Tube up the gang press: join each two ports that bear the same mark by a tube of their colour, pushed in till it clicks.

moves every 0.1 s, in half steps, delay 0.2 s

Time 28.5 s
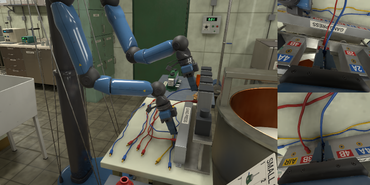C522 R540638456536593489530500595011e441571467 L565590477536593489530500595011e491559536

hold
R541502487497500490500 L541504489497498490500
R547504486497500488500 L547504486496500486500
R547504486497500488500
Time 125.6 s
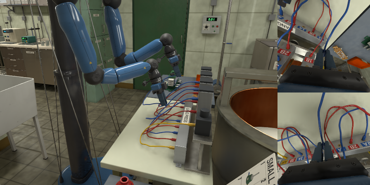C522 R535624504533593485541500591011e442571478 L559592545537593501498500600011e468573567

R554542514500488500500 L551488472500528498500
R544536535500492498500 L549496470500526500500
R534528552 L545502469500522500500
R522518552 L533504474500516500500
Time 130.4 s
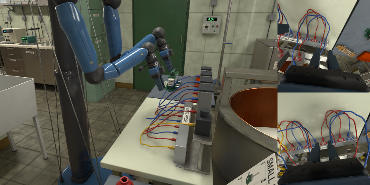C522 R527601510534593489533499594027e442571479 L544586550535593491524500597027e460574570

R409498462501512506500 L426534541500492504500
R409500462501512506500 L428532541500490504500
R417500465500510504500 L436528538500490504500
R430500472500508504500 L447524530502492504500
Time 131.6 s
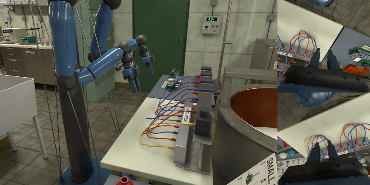C522 R494600496527595486546500589027e415573463 L517598566531595496513500599027e424568572

hold
R500500500
hold
hold
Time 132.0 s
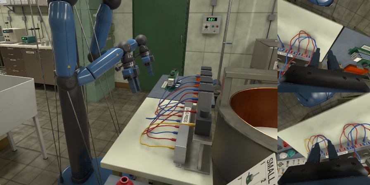C522 R493600496527595486546500589027e415573464 L517598566531595496513500599027e424568572

hold
hold
hold
hold
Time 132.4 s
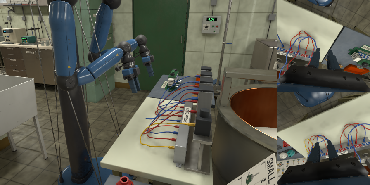C522 R493600496527595486546500589027e415573463 L517598566531595496513500599027e424568572

done
